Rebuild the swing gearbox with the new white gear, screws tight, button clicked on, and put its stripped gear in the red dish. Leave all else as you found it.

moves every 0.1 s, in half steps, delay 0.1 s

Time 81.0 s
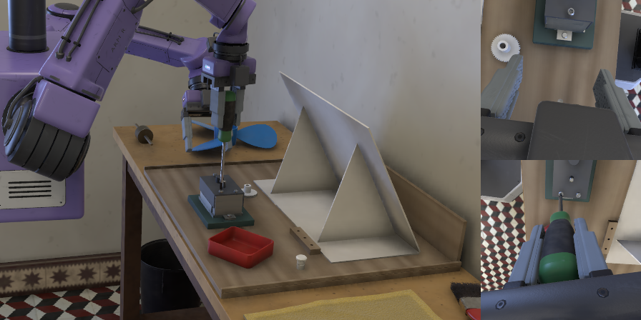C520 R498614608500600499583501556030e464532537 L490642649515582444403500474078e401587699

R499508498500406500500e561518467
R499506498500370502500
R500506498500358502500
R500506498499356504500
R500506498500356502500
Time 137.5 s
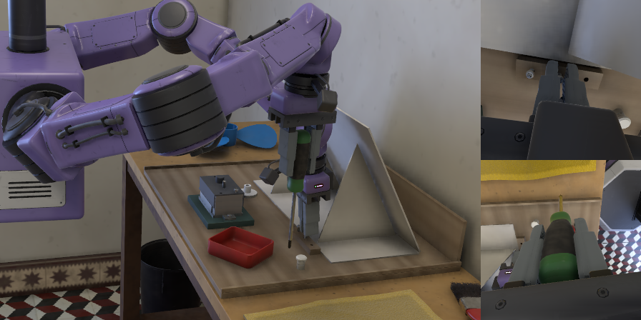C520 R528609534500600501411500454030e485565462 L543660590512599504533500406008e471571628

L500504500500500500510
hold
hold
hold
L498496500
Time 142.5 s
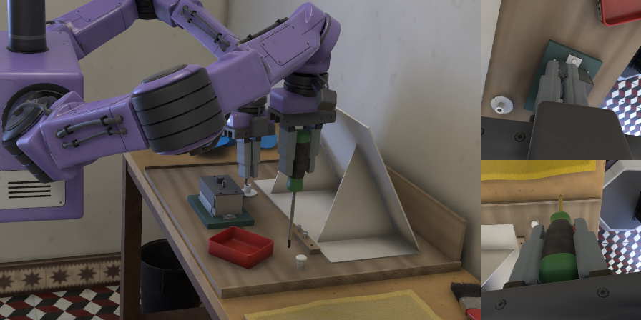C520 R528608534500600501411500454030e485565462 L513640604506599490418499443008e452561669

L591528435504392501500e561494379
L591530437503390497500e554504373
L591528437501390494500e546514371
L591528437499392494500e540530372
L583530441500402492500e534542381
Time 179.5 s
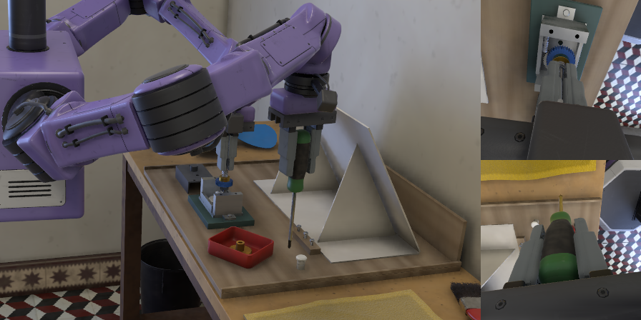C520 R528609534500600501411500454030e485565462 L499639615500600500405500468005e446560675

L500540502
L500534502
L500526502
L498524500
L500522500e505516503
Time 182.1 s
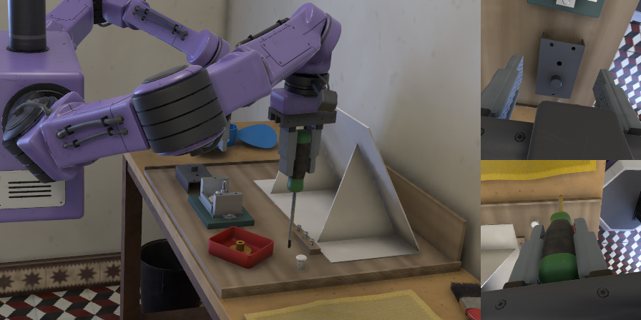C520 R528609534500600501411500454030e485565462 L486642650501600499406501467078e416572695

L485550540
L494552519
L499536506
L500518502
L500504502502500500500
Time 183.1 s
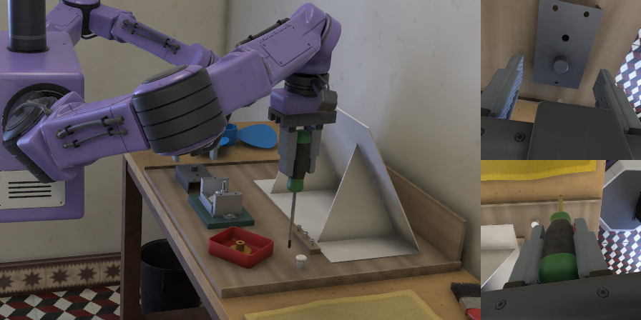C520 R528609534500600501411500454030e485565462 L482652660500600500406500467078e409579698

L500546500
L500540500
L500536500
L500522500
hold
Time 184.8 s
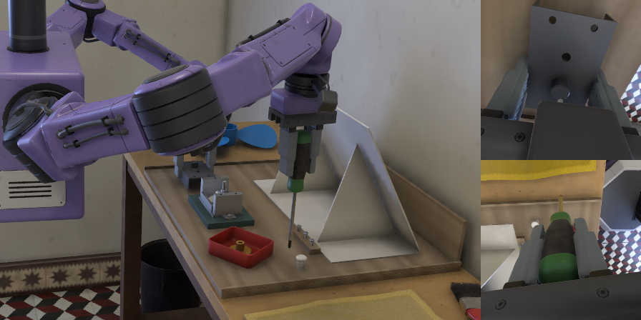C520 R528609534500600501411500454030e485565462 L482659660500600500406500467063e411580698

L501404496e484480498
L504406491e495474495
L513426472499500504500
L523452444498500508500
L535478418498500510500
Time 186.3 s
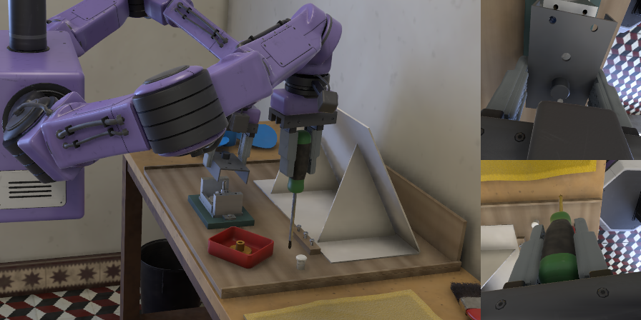C520 R528609534500600501411500454030e485565462 L499642622487599496406486468063e445562677

hold
hold
hold
L500512500e503512503
L500524502502500500500e508516502
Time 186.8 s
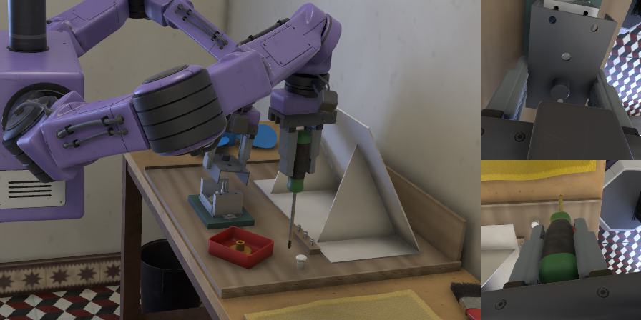C520 R528609534500600501411500454030e485565462 L499642622487599496406486468063e445563677

L500532502
L500528500
L494518499
L487508495500500498500
L484504496502500490500
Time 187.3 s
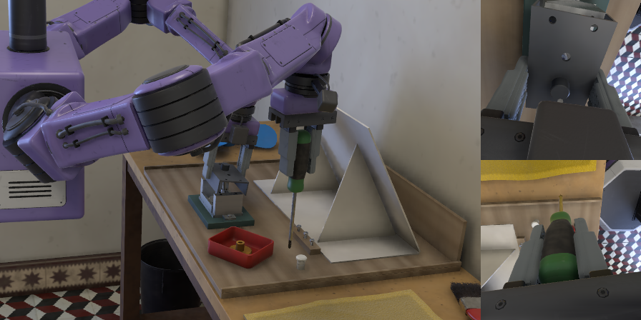C520 R528609534500600501411500454030e485565462 L498648622487599497406486468063e447566677

L490504498506500483500
L496508499506500481500
L498510500506500483500
L500512500
L502514500
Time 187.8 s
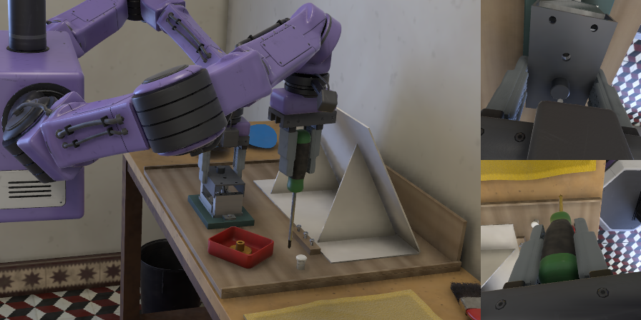C520 R528609534500600501411500454030e485565462 L497649622499600501405499468063e444564679

L502514500
L502514500
hold
hold
hold
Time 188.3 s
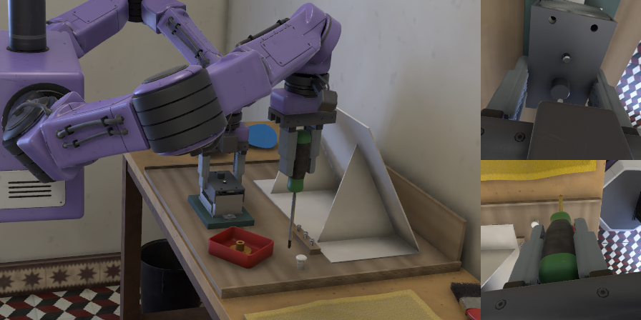C520 R528609534500600501411500454030e485565462 L497652622499600501405500468063e445565678

L500504502
L500508502
L500514502
L500514500
L500510500e503510503
hold
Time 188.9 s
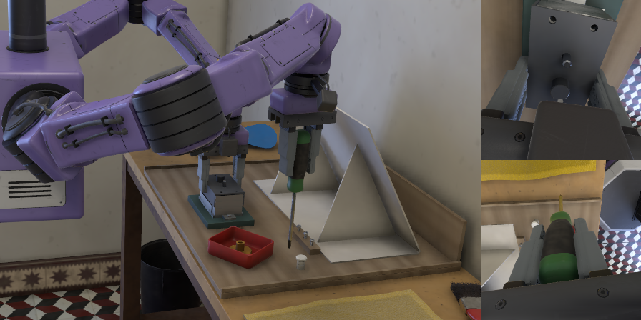C520 R528609534500600501411500454030e485565462 L497654622500600501405500468063e445566678

hold
hold
L500502500500500500515
hold
hold
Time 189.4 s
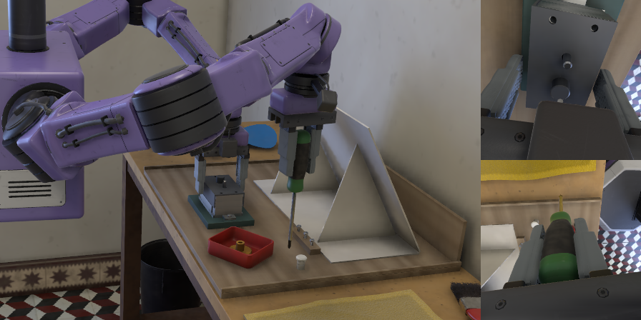C520 R528609534500600501411500454030e485565462 L497654622500600501405500468078e445567679

hold
L498494500
L498474500
L500450500
L504432499500496500500
L510432492500488498460
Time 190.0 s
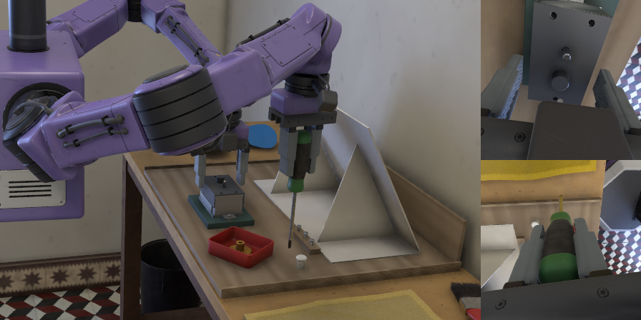C520 R528609534500600501411500454030e485565462 L497649622500600501405500468078e444565679

L531454481501464496460e511472472
L553480465501440494460e536476451
L579504451499414494481e558480427
L594516442500400492500e566480409
L601522437498390489500e567488398
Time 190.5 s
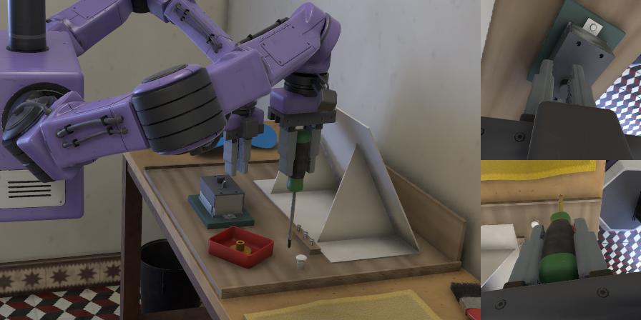C520 R528609534500600501411500454030e485565462 L510643615503600502430503429019e451558667

L601524435497388487500e564496394
L601522437495388485500e556502392
L599522437493390484500e552510391
L591524443491398484500e544520399
L580528449491412486500
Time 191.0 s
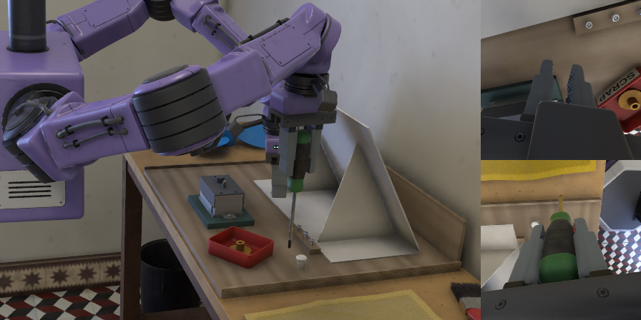C520 R528608534500600501411500454030e485565462 L529647603509599504499505400019e462558648

L555534466494440490500
L531540482495468495500
L511532496499488498500
hold
hold
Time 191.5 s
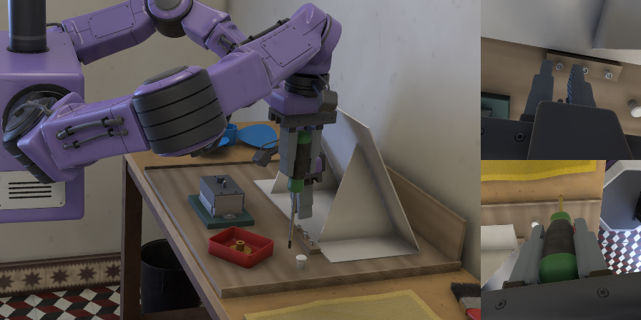C520 R528609534500600501411500454030e485565462 L539655597512599505533501406019e468564636

hold
hold
L502512500
L504526501
L506536501
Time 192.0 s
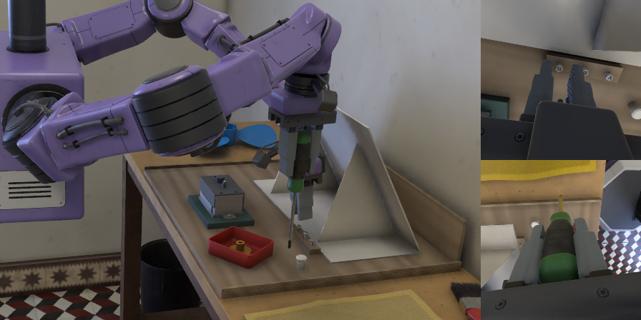C520 R528609534500600501411500454030e485565462 L539656597513599505533501406019e469565635

L504534501
L501522502
L500510502500500498497
L500502502
hold
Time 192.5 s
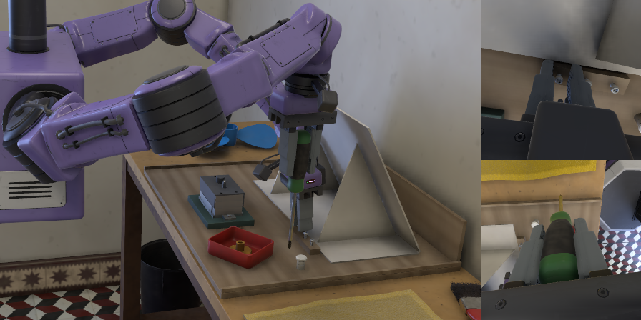C520 R528609534500600501411500454030e485565462 L540661597513599505533500406016e470567634

L500500500500500500497
hold
L500500500498500500497
hold
L500500500500500500497
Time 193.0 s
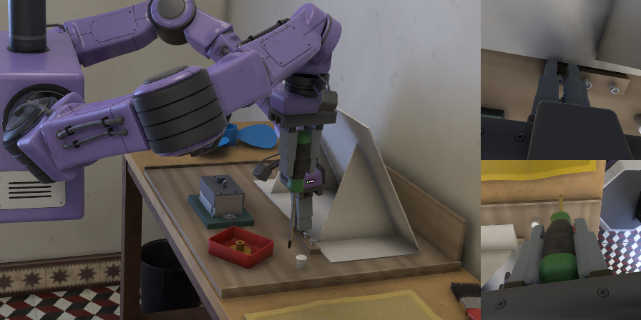C520 R528609534500600501411500454030e485565462 L540661597513599505533500406010e470567634

hold
hold
hold
hold
L498494500
L500474500
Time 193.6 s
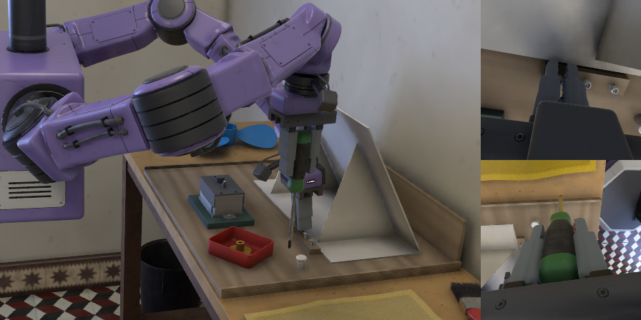C520 R528609534500600501411500454030e485565462 L540661597513599505533500406008e470567634

L500448500e489476512
L500426502e486468515
L498418501
L493422504500506502500
L486432509500516502500
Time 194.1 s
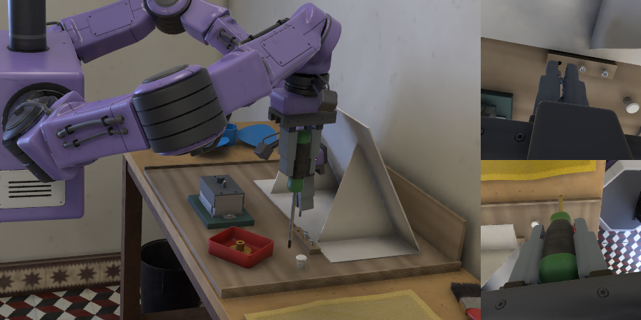C520 R528609534500600501411500454030e485565462 L540649598514599505533500406008e467562636

L465448525501536504500
L443466540501556504500
L420480560501580506500e454482608
L404490570499598506500e443496631
L394496576499608506500e434514641
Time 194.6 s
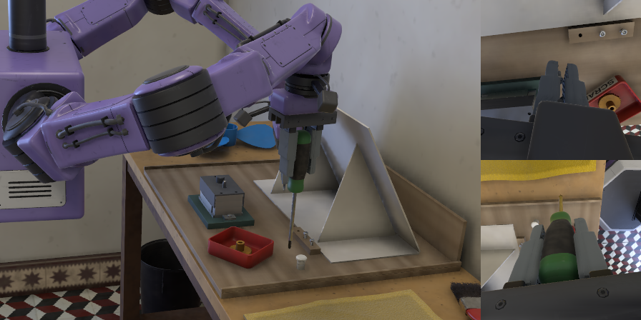C520 R528609534500600501411500454030e485565462 L527639606511599500489501401008e458555654

L392498578499612504500e423522636
L392498578500612502500e416536630
L392498576498610500500e408544620
L400498569496600499500e408550604
L412502562497588497500
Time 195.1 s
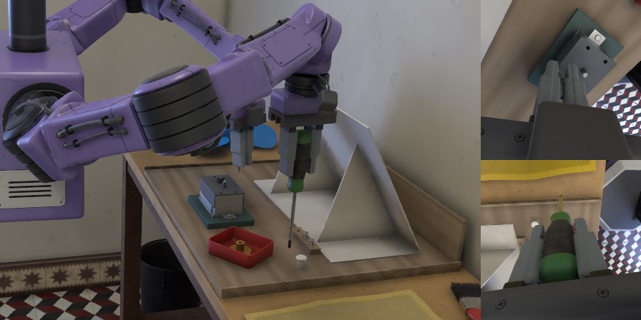C520 R528609534500600501411500454030e485565462 L506638621508599491424500435008e443560677

L439512543498562500500
L464522524498538500500
L486522509
hold
hold
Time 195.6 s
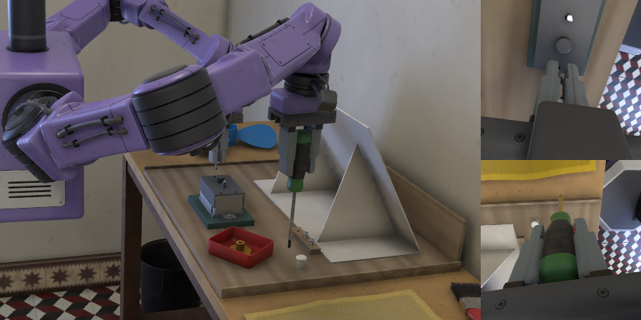C520 R528609534500600501411500454030e485565462 L495641628505599486406500467008e430568689

L500500502502500500500
hold
L500502500
L500508500
L500516502500500502500
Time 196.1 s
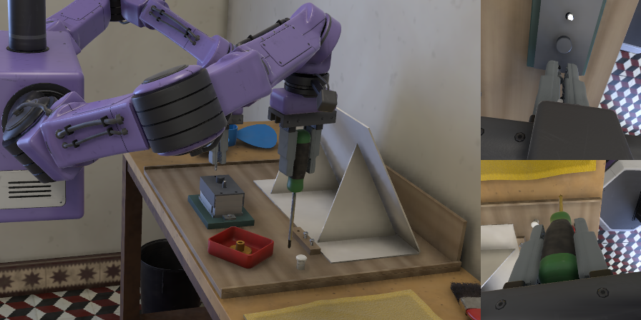C520 R528609534500600501411500454030e485565462 L495642628505599487406500467008e431568688

L498520501
L500520502
L500520500
L500518500
hold
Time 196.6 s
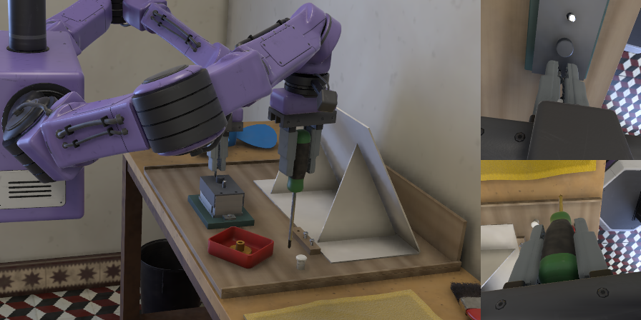C520 R528609534500600501411500454030e485565462 L495646628504599487406499467008e432569688

hold
hold
L500510500
L500518500
L500518500
L500510500498500500510
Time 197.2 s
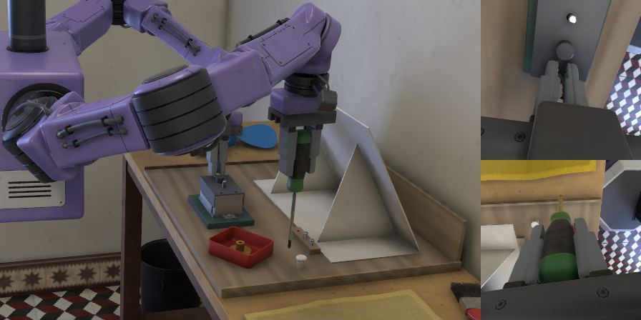C520 R528609534500600501411500454030e485565462 L495648628504599487406499467008e432570688

hold
hold
hold
L500496500
L500474500e493496503
L500450500500498500500e490486500
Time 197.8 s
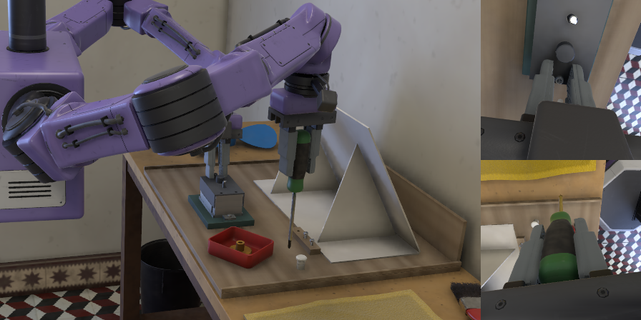C520 R528609534500600501411500454030e485565462 L495649628504599486406499467018e432570689

L505438495502492500500e493476494
L516446485502484500500
L542472462503460503500
L567498440503436503500
L592520421505410503500e603458401
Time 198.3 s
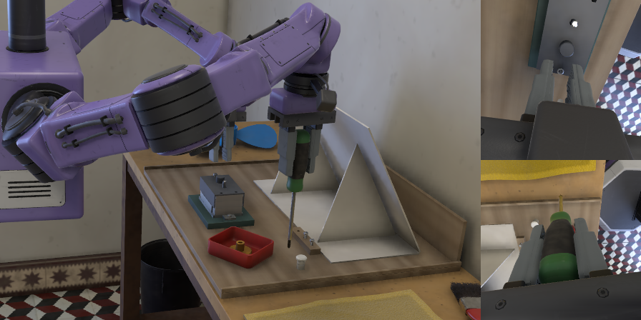C520 R528608534500600501411500454030e485565462 L498639626505599488409499458018e433565686

L605526409505398503500e610466380
L611528403504390501500e606476362
L611530401503388497500e596486352
L611530401501388494500e583500347
L610530404500390492500e571518346
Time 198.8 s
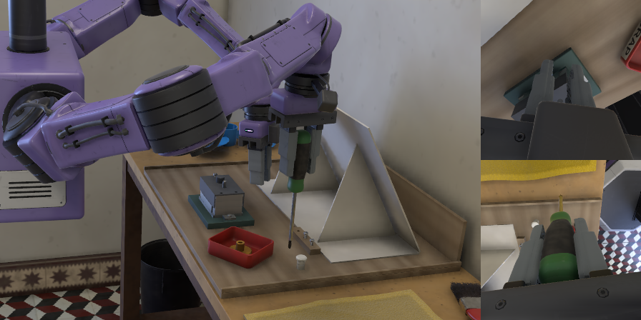C520 R528609534500600501411500454030e485565462 L520644608508600497461500408018e456558660

L600528414500402492500e555532361
L582530429498418491500
L554534455500446492500
L528540476499470494500
L510532492
